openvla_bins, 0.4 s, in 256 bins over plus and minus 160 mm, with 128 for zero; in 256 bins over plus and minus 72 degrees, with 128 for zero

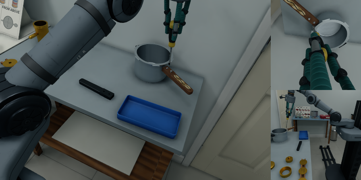R 130 -197 680, 4 58 82, -89 39 -23, 31. Base. Camera 592, 10 -71 -69

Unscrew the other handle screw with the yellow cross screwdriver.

127 129 131 131 178 200 0 128 128 128
